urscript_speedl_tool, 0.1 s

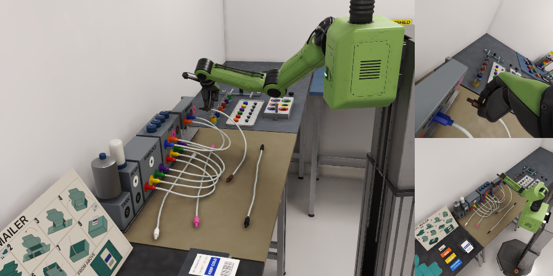R -39 713 1791, -9 100 -4, 33 7 94, 8, tips 14 35 124, 24 58 125, 6 56 125, -10 42 56. Base. Camera 1720, -3 43 90, 100 6 0

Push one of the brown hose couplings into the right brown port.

speedl(in_tool([0.083, -0.004, 0.075, 0.19, 0.04, -0.03]), a=5)
rq_move(255)
set_thumb([0.000, 0.000, 0.000])
set_index([0.000, 0.000, 0.000])
set_middle([0.000, 0.000, 0.000])
set_ring([0.000, 0.000, 0.000])
set_base([0.000, 0.000, 0.00])
